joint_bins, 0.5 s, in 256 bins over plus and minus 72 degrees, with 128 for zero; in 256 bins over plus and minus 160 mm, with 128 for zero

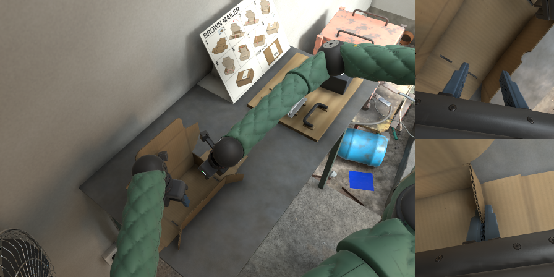R joints 67 4 -94 97 38 -87 89, 667 274 18, 48 6 -88, 13 -99 0, 3. L joints 79 78 -96 117 92 -70 -21, 604 440 87, -5 -23 -97, -84 -52 16, 53. Torso joints 722. Camera 126 672 1041, 49 -38 -79, -67 -74 -6

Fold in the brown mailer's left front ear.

128 128 128 128 128 128 128 11 125 141 130 132 141 133 149 101 128
